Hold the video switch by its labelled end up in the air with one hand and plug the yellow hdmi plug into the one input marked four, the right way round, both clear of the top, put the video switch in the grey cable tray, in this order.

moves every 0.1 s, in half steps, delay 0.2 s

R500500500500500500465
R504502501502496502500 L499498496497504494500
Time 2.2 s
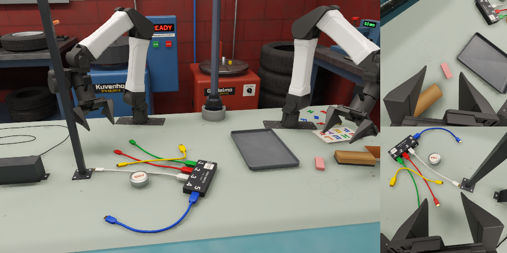C527 R430595436537577448420499441075 L603596421450576458446510583075

R512506502504488503500 L499496492492510485500
R524508501505478507500 L495494489487518477500
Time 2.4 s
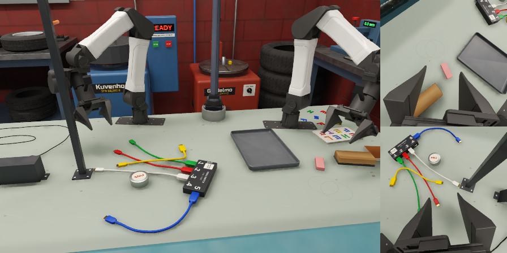C527 R430595436538577448420499440040 L603596421450576458446511583075

R538508499505466511500 L486496486482528468500
R552506497504458516500 L480496482479534462500
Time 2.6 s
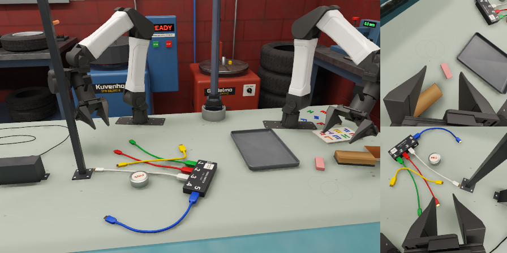C527 R431595436538577449421498439040 L602596421450576459447511584075

R558500497501452520500 L475496481477540459500
R561498500499448522500 L475494481474542457500
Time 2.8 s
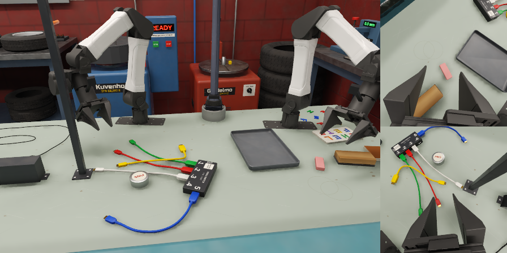C527 R435596435541578453427497432040 L600597421450577461454515588075

R561500504499446522500 L475494481472544457500
R559500507499444522500 L477492481470544457500
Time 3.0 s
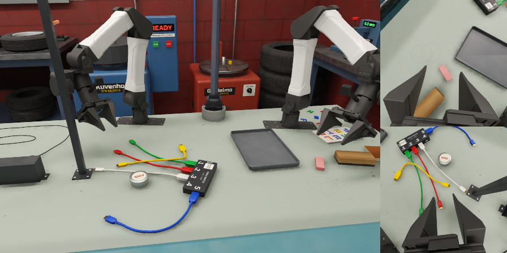C527 R440596435543579457435494424040 L596597421452579463464521591075

R558502509499444522500 L477492481470542457500
R558504513499444520500 L477490479470542457500
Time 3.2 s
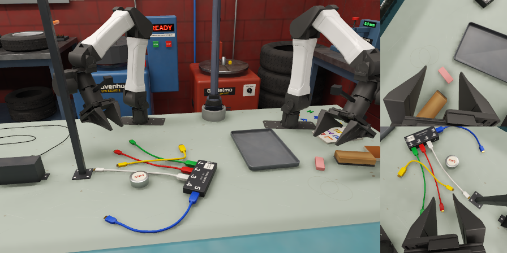C527 R444595435544581461446489416040 L593598420454581465475526593075

R559504517497444521500 L477488477469542460500
R557504519497444521500 L479488476469542460500
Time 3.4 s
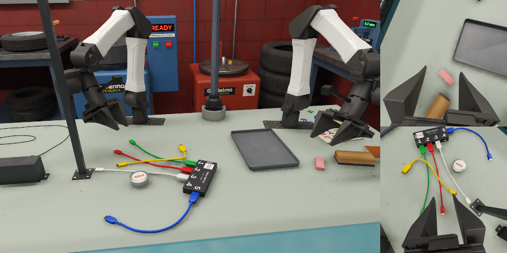C527 R449595435546582466458486410040 L590598420456583466487531594075

R555504521497442521500 L479488474467542462500
R551502520495442521500 L479488476467542462500
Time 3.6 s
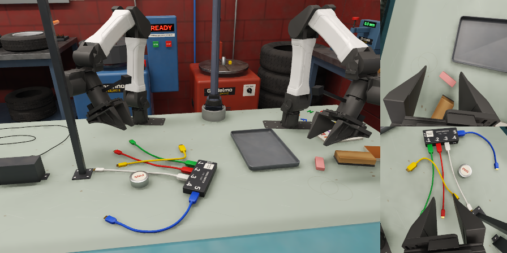C527 R454596436546584471470483406040 L588599420458584467498536593075

R547502520495442521500 L477486475467542462500
R543504523495444521500 L476490473469542464500
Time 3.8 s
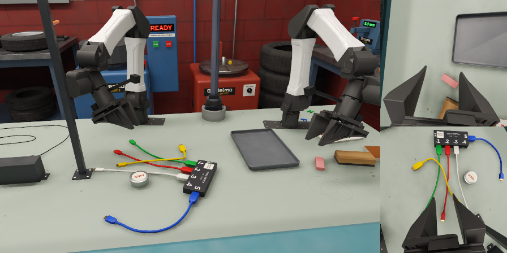C527 R458595437547585475484481403040 L585599420460586467510540591075

R539504521495444521500 L476500471471542465500
R533506522495444523500 L476504469474544467500
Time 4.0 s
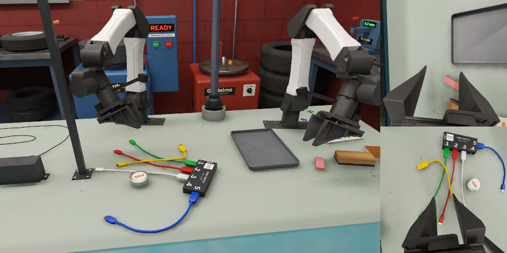C527 R462595438546586480498478402040 L582600419462587467521543588075

R529508519495444523500 L474504469474544467500
R524510517493444525500 L474504467474544467500
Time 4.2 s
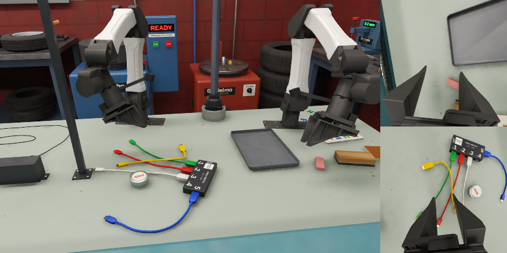C527 R465596440545588484511477403040 L579600419464587467533545583075

R522510515493444525500 L471502465472544467500
R522510515493442525500 L469502466472544467500
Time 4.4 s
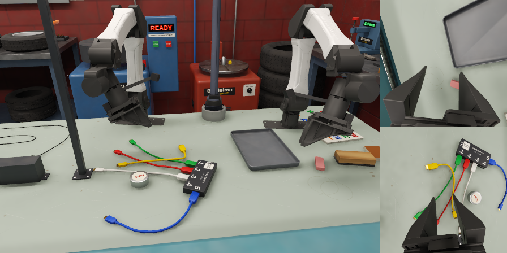C527 R468596441543589487524475406040 L576600418466588467544546577075

R520508516493442523500 L469500466472544467500
R518508516493442523500 L467498464472544469500
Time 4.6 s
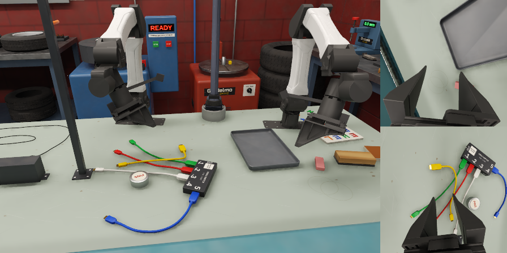C527 R470596441540591491537474411040 L573601418468588466554546570075

R516508516493442523500 L467496466472544469500
R516508516493442523500 L465496466470542472500
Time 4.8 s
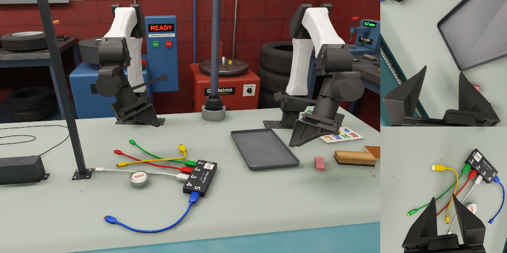C527 R473597442537593493549474417040 L570601417469589465564546561075

R516508514493442523500 L464494468470542472500
R516506514493442523500 L462494467470542472500
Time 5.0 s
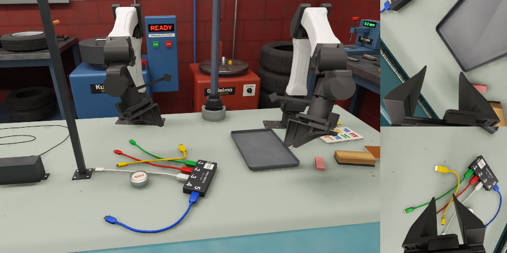C527 R475597443534594496561475425040 L567601416471589464573545552075

R516506514493442523500 L461492465470542472500
R516506512493442523500 L461492465468542472500
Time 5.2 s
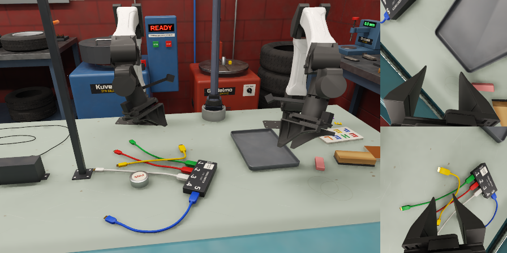C527 R477598444531595498571476434040 L564601416472588463580543542075

R513508508493442523500 L463494466468540472500
R513512506493442523500 L464496468468540470500
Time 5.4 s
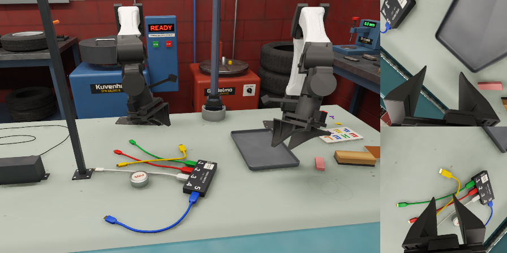C527 R479598445527596499580477444040 L561601415473588461586541532075

R513512504493442523500 L464496468468538470500
R513512504493442523500 L463496466468538468500
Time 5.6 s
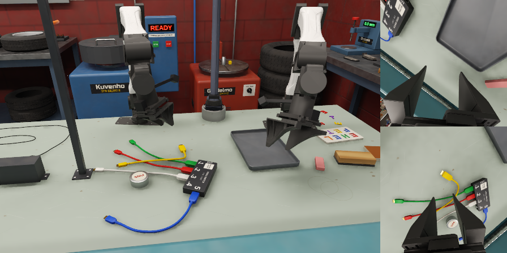C527 R481598445523597500587479456040 L558601415474587459590537521075

R513512504493442523500 L461494465466536470500
R514512502491442523500 L459492465466536470500
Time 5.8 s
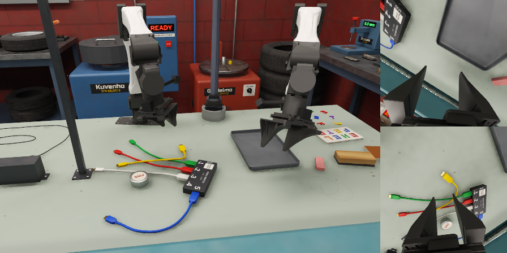C527 R483599446519598501593482468040 L555602415475587457594532511075

R514510502491442523500 L458490467466536470500
R516510500491442523500 L456488469466536470500
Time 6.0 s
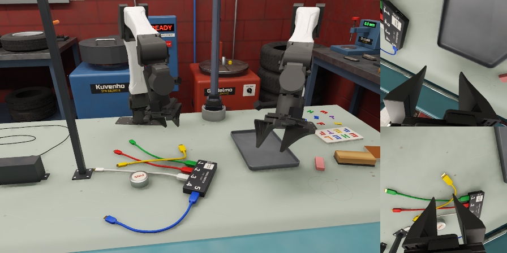C527 R485600446515599501597485480040 L552602414477586454596526501075

R516508500491442523500 L456486469466536470500
R521512493488444520500 L454484472466534472500
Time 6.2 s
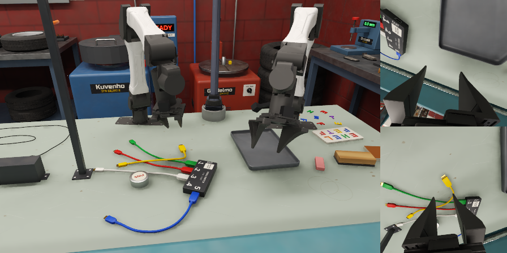C527 R487601447511599500599489494040 L549602414478585452597520491075

R528518482484446518500 L450486472466532474500
R524534485486452516500 L444492475469526478500
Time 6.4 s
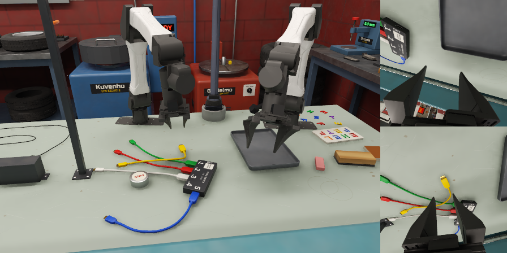C527 R489601447507600498600493507040 L545602414479583449597513481075

R513554490490460515500 L435500478474516485500
R505564491493470511500 L435508480
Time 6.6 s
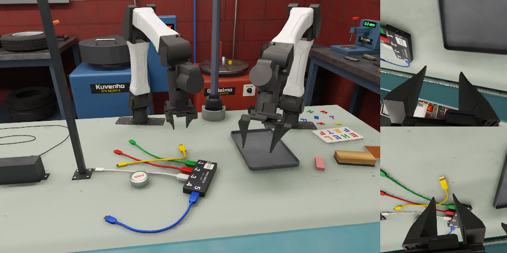C527 R491603448504600497598497518040 L542602414479582446596507473075

R495568493 L443510479483502496500
R491560495 L457506477
